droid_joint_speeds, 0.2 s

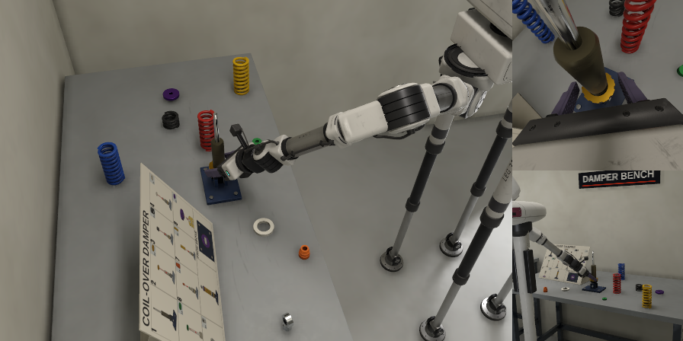R joints -34 119 133 100 136 -10 -68, 848 -145 864, 44 -64 -63, -82 -57 0, 72. Torso joints 601. Base. Camera 1057 861 1937, -20 -65 -73, -95 30 0

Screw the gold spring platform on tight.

[-0.49, -0.56, -0.95, 0.46, -0.21, 1.68, 0.08, 0.35, 0.000, 0.000, 0.000, 0.00]
